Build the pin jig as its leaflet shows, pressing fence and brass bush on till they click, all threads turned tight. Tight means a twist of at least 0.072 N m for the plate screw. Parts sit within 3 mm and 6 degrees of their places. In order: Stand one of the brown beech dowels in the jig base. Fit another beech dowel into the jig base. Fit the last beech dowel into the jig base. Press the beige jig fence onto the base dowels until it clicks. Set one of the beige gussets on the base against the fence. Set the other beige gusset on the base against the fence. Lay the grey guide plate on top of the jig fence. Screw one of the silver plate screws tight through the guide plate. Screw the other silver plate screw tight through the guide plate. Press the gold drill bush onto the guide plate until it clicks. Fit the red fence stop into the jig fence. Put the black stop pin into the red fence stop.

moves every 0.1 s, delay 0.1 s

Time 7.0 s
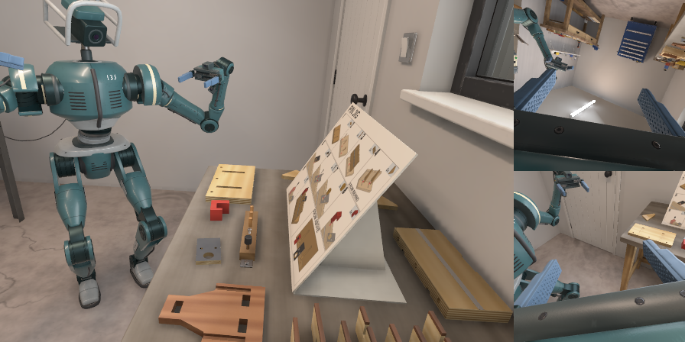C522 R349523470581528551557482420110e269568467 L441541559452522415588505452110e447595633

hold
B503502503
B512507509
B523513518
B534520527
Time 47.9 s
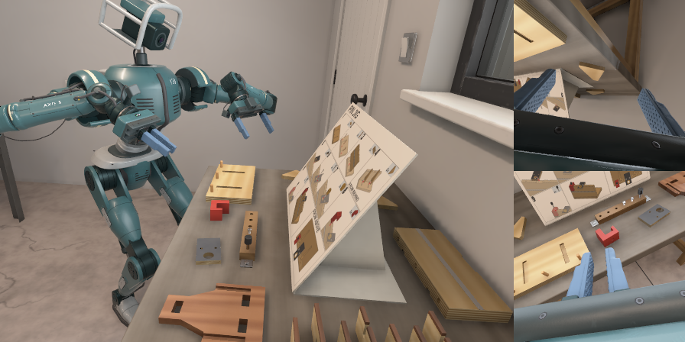C522 R450567438582550471466500406018e333557440 L505576518548571449573500569110e514565607

B500510485
B501513481
B501517477
B501519473
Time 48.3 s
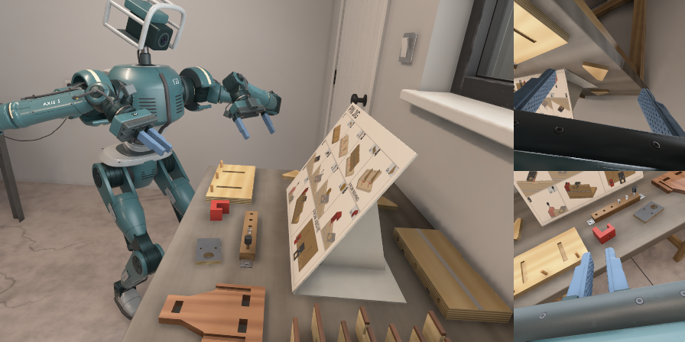C522 R447567439580550466461500408018e330557447 L506576515545571446576500564110e520565604

B502521469
B502523465
B502526462
B502529459
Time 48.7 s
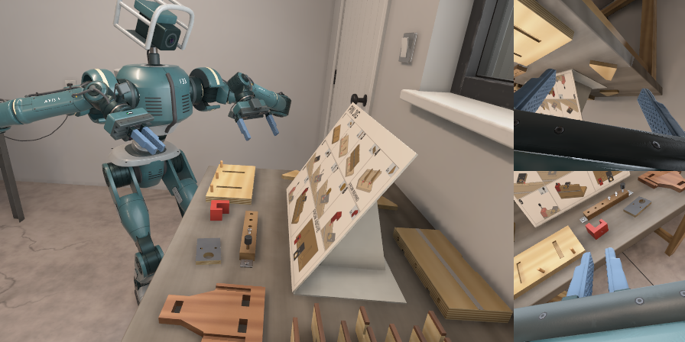C522 R442567440576550459453500412018e327557457 L508576511540571442582500557110e528565599

B503531456
B503532454
B503533451
B503535449
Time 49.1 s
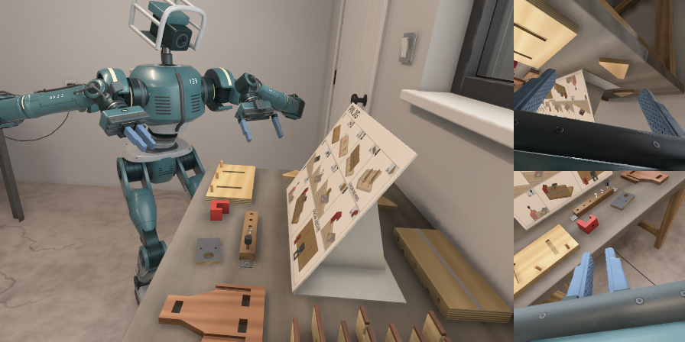C522 R434567444570550449441500419018e323557476 L510576506532571437589500546110e541565590

B504536447
B504537446
B504538445
B504539443
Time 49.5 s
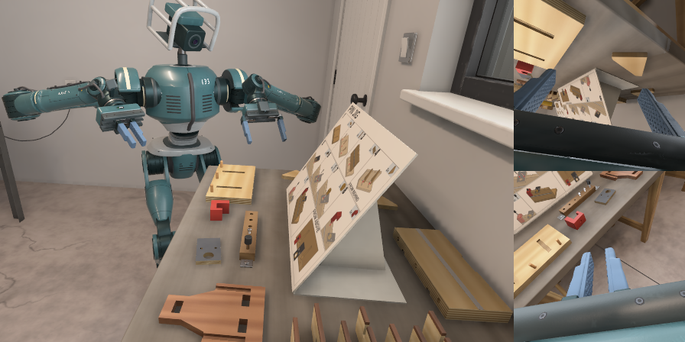C522 R425567451560550437427500431018e322557505 L510576497520571432596500529110e558565573

B504539443
B504539443
B504539443
B504539444
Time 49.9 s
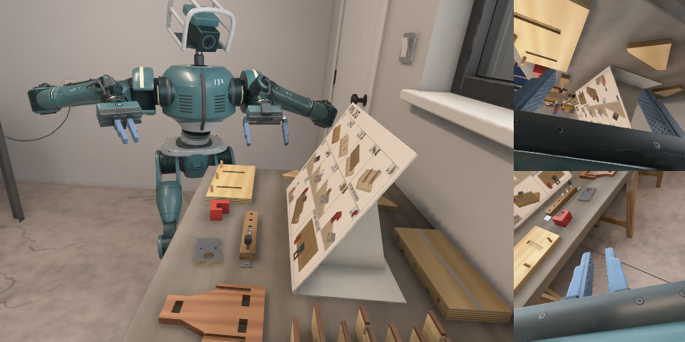C522 R418567458548550428417500445018e326557530 L510576489508571430599500511110e570565555

B504538445
B504537446
B503536447
B503535449
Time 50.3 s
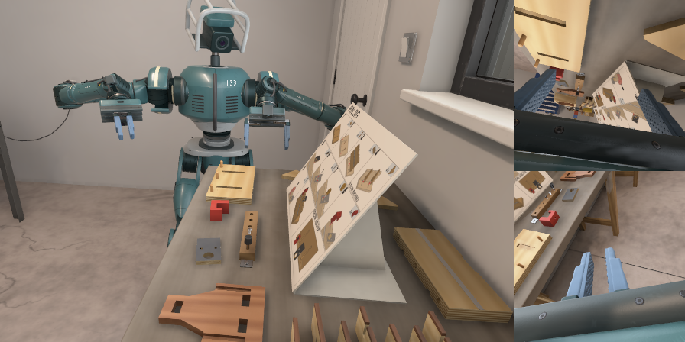C522 R413567465537550422409500458018e331557547 L508576482497571429600500497110e577565541

B503533451
B503532453
B503530456
B503528459
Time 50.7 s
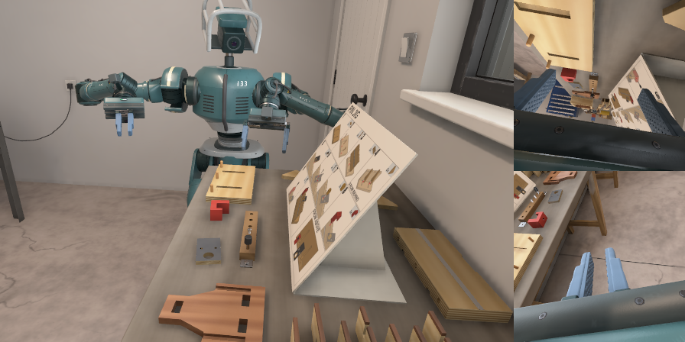C522 R409567473525550417404500472018e340557567 L506576476487571431598500482110e582565524

B502526463
B501524466
R500500500 B501521469
B502518473
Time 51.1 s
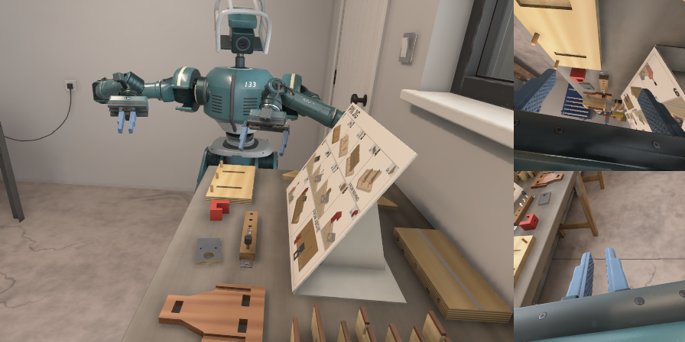C522 R407567481514550415401500484018e351557583 L503576471478571433595500470110e585565507

B502516477
B501513481
B500510485
B500507490
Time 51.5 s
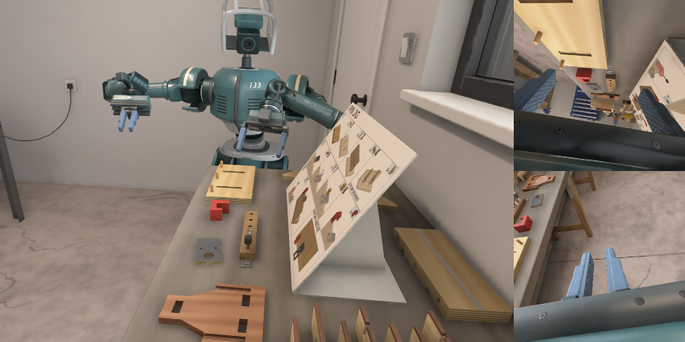C522 R406567483509550414401500489018e356557589 L502576469475571434594500465110e585565501

B500504494
hold
hold
hold
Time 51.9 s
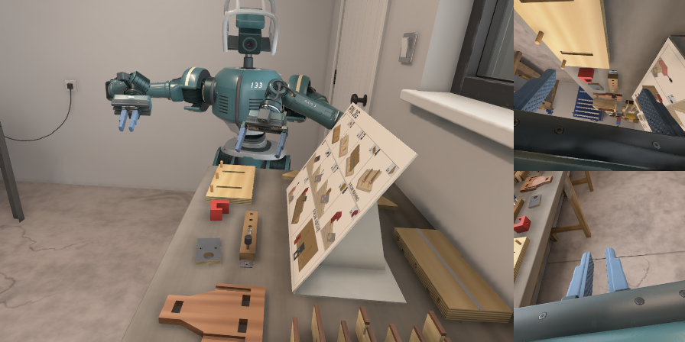C522 R405567485508550414400500491018e358557591 L501576468474571434593500463110e585565498

hold
L502489490499494504500
L504477479498488508500
L505466469497482513500
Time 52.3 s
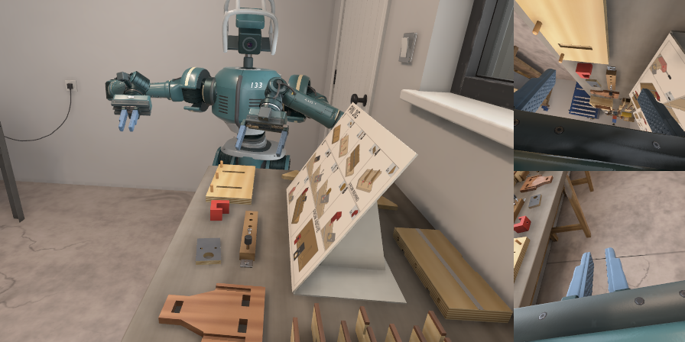C522 R405567485508550414400500491018e358557591 L502573465475569432595504469110e585565498

L507458462496478516500
L509453458495475517500
L510451457495474518500
L514450459495474518500
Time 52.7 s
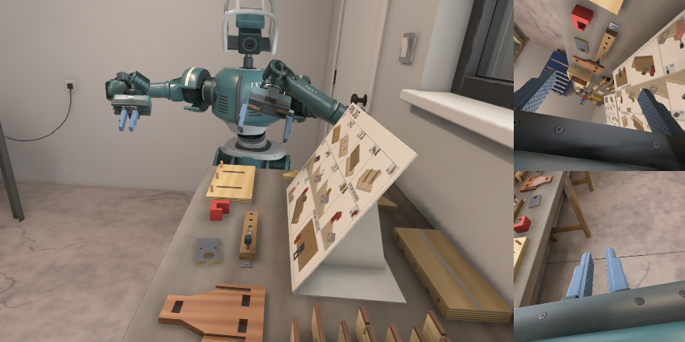C522 R405567485508550414400500491018e358557591 L504554448484561423596527501110e579560494

L520450464495474519500
L529451471494475520500
L538453477494477520500
L543459478497481521500
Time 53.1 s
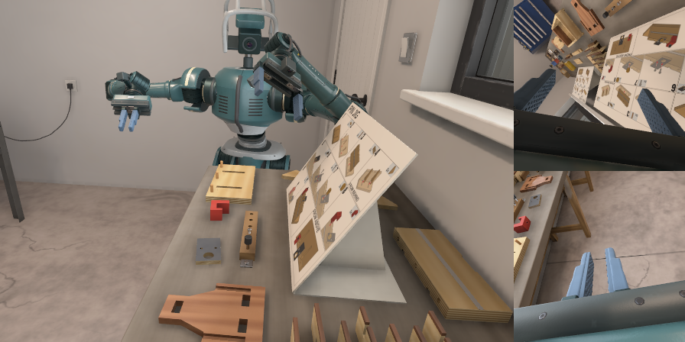C522 R405567484508550414400500491018e358557591 L517530432499554416574557536110e573550491

L545464476501485522500
L546468474504488523500
L548472475505489523500
L553480478507485520500
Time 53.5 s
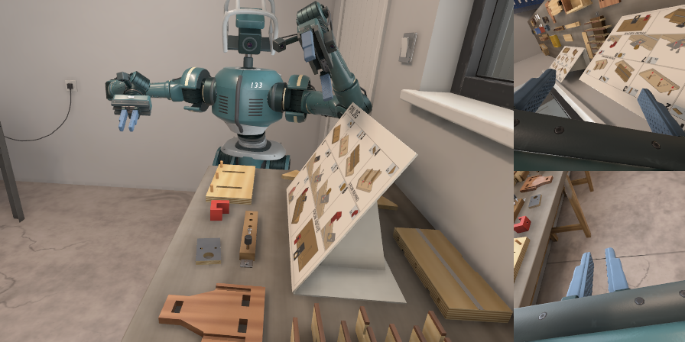C522 R405567484508550414400500491018e358557591 L534517421498559419546573551110e574546492

L558488481510481516500
L557494485513479512500
L554497488513479509500
L545499491511482507500
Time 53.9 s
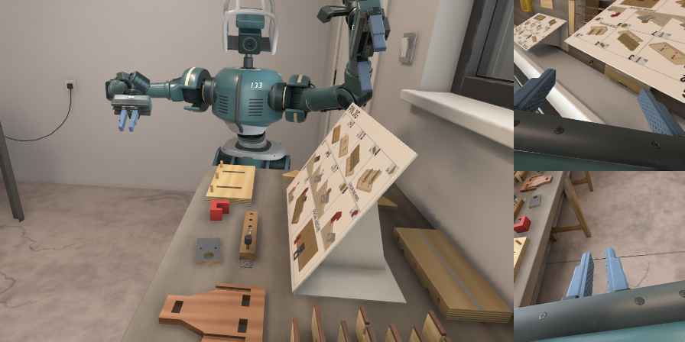C522 R405567484508550414400500491018e358557591 L558513412504572431512568572110e573535493

L535500494509486505500
L521500497505491502500
L508499499502496500500
hold
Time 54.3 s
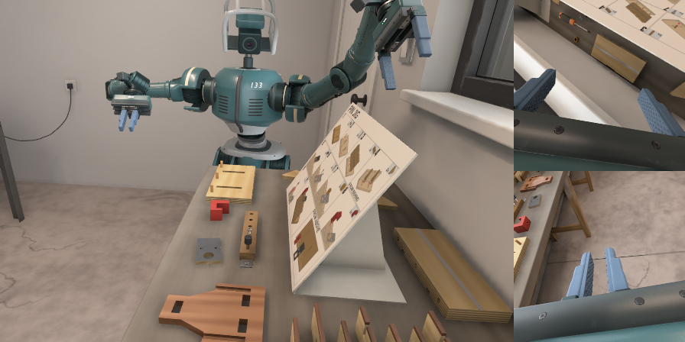C522 R405567485508550414400500491018e358557591 L571513409511580442494559580110e567521496

hold
L505512500500494501500
L511524501500487502500
L516534502500483503500
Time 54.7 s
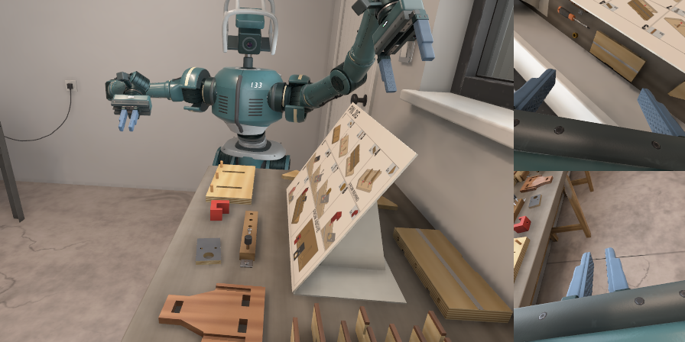C522 R405567485508550414400500491018e358557591 L573518409515581443485559579110e569526494

L517537502500481504500
L517539500498480506500
L514539497496482507500
L510540491493486509500
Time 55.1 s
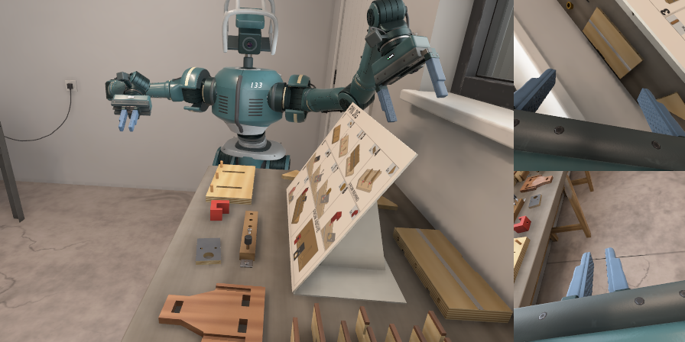C522 R405567485508550414400500491018e358557591 L580533409523581446462558572110e575537493

L506539486490489512500
L503538484488492513500
L501538484488494513500
L499539484489495513500
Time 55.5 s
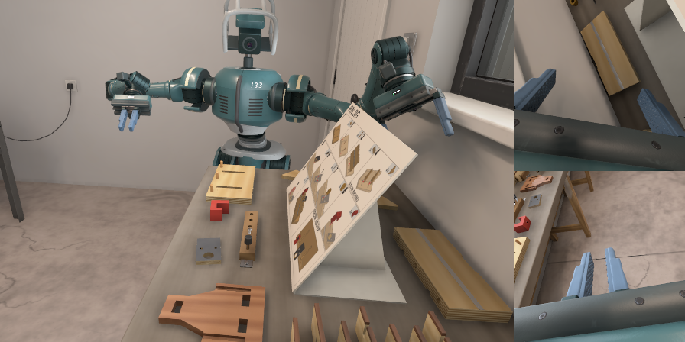C522 R405567485508550414400500491018e358557591 L582552403516576437438557554110e583557496

L498539484489496514500
L497539484489497514500e511529512
L498538485490496514500
L498537483492493516500
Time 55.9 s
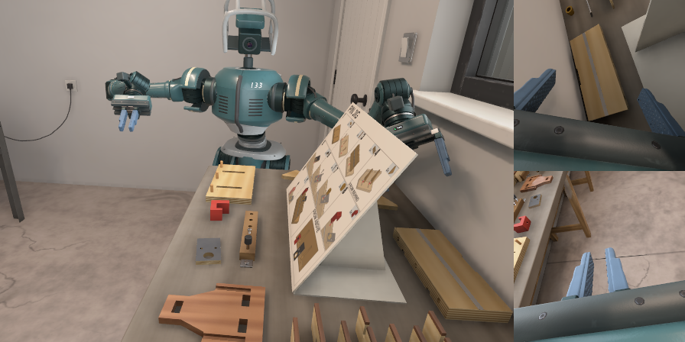C522 R405567485508550414400500491018e358557591 L581569396504568427423549541110e587570500

L498536481494490518500
L498535481496489519500
L501532482497487520500
L506524487500486519500
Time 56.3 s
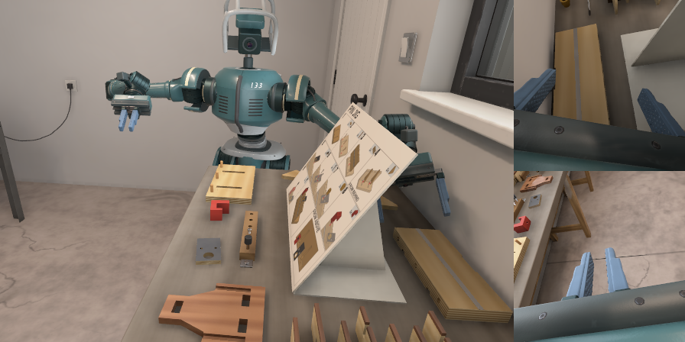C522 R405567485508550414400500491018e358557591 L580583389498565424408529527110e584575500

L511516492502486518500
L513508496503487515500
L511506498503489512500
L506503500502494506500
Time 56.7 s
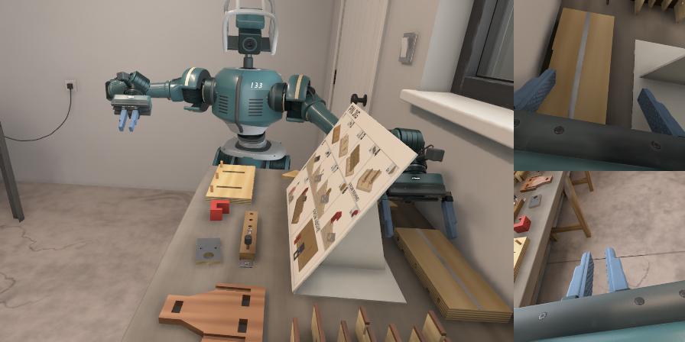C522 R405567484508550414400500491018e358557591 L585589385497567426400502506110e579574497

L502501500501498502500
hold
hold
L508504496500498497500
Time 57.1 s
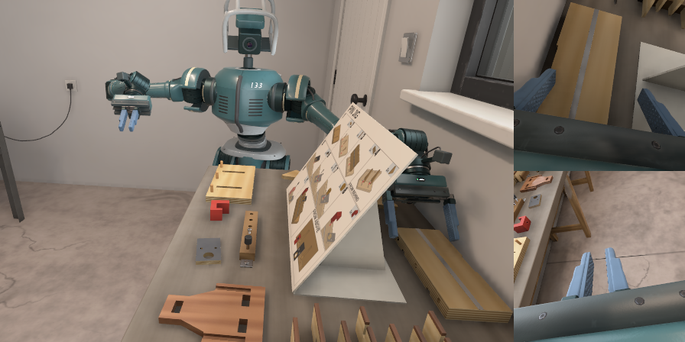C522 R405567484508550414400500491018e358557591 L586590385497568427400500504110e579574497

L515508493500496496500
L515512493500497496500
L511513495500498497500
L506514497500498498500
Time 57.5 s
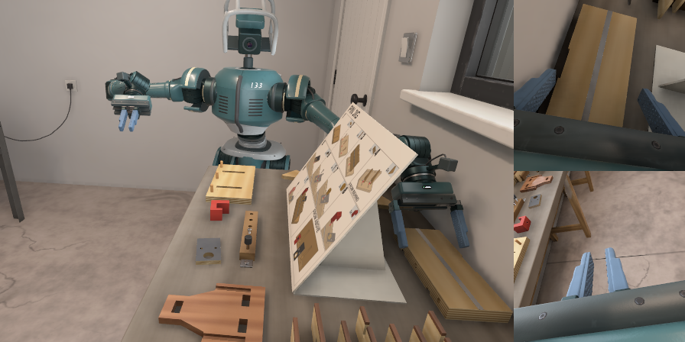C522 R405567484508550414400500491018e358557591 L591594382503568427400505500110e577571496

L502514499500500500500
L497512502500503503500
L494509503500505505500
L496504502500504504500
